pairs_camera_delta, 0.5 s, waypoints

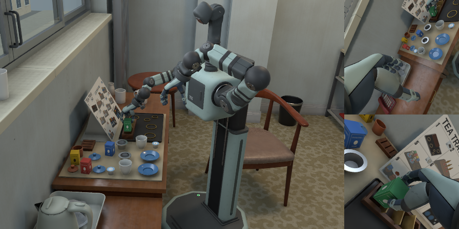R -266 40 2108, -4 92 40, -100 -3 -3, 39, tips 14 14 104, 20 65 105, 5 65 105, -8 36 47. L 13 -53 1467, 12 92 36, 93 3 -38, 70, tips 13 2 105, 17 -81 105, 3 -81 105, -11 -81 102. Base. Camera 1678, 4 -91 -42

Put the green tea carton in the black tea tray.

R: position x=-1 y=+20 z=+10 rotation rx=+0.3 ry=-0.4 rz=+1.1 grip=-15 thumb thumb_x=+0 thumb_y=+8 thumb_z=-1 index index_x=+0 index_y=-4 index_z=+0 middle middle_x=+0 middle_y=-5 middle_z=-1 ring ring_x=+0 ring_y=+0 ring_z=+0 | L: position x=+0 y=+0 z=+0 grip=+1 thumb thumb_x=+0 thumb_y=+1 thumb_z=+0 index index_x=+0 index_y=+0 index_z=+0 middle middle_x=+0 middle_y=+0 middle_z=+0 ring ring_x=+0 ring_y=+0 ring_z=+0 | base forward=+0 left=+0 turn_left=+0.0
